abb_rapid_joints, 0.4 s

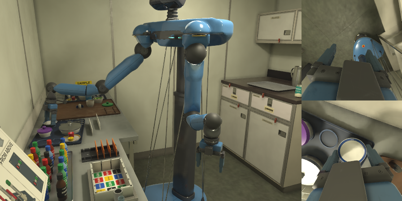R joints 31 44 54 6 -90 -35, 630 -523 918, 17 1 -99, 7 -100 0, 87. L joints 55 -8 121 0 -113 -35, 246 453 865, 0 0 -100, 34 -94 0, 94. Torso joints 700. Base. Camera 1083 988 1445, -64 -72 -26, -75 67 -1
T_ROB_R: MoveAbsJ [31.2,44.0,54.4,5.6,-90.2,-34.6], vmax, fine, tool0;
T_ROB_R: g_MoveTo 86.7;
T_ROB_L: MoveAbsJ [55.0,-8.5,121.3,0.0,-112.9,-35.0], vmax, fine, tool0;
T_ROB_L: g_MoveTo 94.0;
Set_torso [700.0];
Set_base [0.0,0.0,0.0];

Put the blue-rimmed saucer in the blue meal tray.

T_ROB_R: MoveAbsJ [31.4,43.7,52.4,6.1,-87.8,-35.0], vmax, fine, tool0;
T_ROB_R: g_MoveTo 94.0;
Set_base [-0.1,0.2,0.0];
